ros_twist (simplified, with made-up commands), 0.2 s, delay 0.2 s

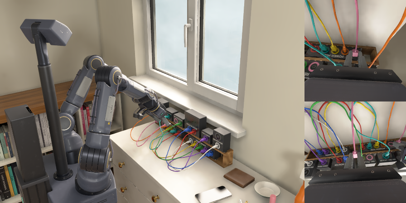R 554 -6 151, 54 -4 -84, 7 100 0, 13. L 619 188 75, 54 0 -84, -1 100 0, 17. Base. Camera -314 -1280 927, 48 79 -39, 84 -54 -4

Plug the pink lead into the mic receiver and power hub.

right_twist: {linear: {x: -0.001, y: 0.003, z: -0.002}, angular: {x: -0.03, y: 0.02, z: 0.02}}
right_gripper: {position: 0.000}
left_twist: {linear: {x: 0.003, y: 0.000, z: -0.011}, angular: {x: 0.00, y: 0.00, z: 0.00}}
left_gripper: {position: 0.000}
cmd_vel: {linear: {x: 0.000, y: 0.000}, angular: {z: 0.00}}
